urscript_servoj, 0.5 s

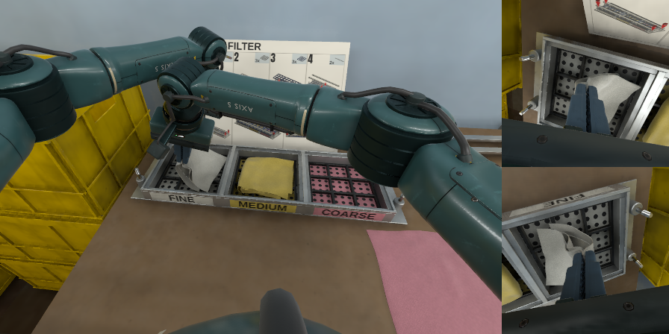R joints 89 -15 -90 55 -99 71 -109, 512 201 107, 23 26 -94, -4 97 26, 3. L joints 94 17 -99 54 -95 95 34, 608 197 108, 1 26 -97, -3 -96 -26, 2. Torso joints 271. Base. Head 6 43. Camera 112 8 465, 73 7 -68, 10 -100 0
servoj([1.5583, -0.2635, -1.5690, 0.9632, -1.7199, 1.2389, -1.9053]) # right
rq_move(248) # right
servoj([1.6439, 0.3003, -1.7233, 0.9343, -1.6575, 1.6525, 0.5881]) # left
rq_move(250) # left
set_torso([0.271])
set_base([0.000, 0.000, 0.0000])
set_head([0.0986, 0.7507])

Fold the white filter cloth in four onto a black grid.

servoj([1.5283, -0.2630, -1.5629, 0.9602, -1.7293, 1.1770, -1.9185]) # right
rq_move(255) # right
servoj([1.6366, 0.2943, -1.7546, 0.9273, -1.6899, 1.6549, 0.5881]) # left
rq_move(254) # left
set_base([0.000, 0.000, -0.0001])
